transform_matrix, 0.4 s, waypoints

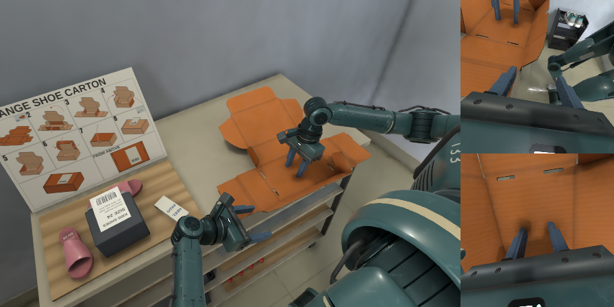R 442 17 16, -1 22 -98, 100 4 0, 40. L 344 223 29, -6 -87 -49, -100 7 -1, 75. Base. Camera 48 449 696, 60 -32 -73, -51 -86 -4
right matrix: -0.037 0.999 -0.006 0.442 0.975 0.037 0.220 0.017 0.220 0.002 -0.976 0.016; gripper: 0.040
left matrix: -0.045 -0.997 -0.059 0.344 -0.490 0.074 -0.869 0.223 0.871 -0.011 -0.492 0.029; gripper: 0.075
base: 0.000 0.000 0.000

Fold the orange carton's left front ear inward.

right matrix: -0.035 0.999 -0.014 0.441 0.975 0.037 0.220 0.017 0.221 -0.005 -0.975 0.003; gripper: 0.041
left matrix: -0.046 -0.997 -0.066 0.309 -0.506 0.080 -0.859 0.226 0.861 -0.006 -0.508 0.022
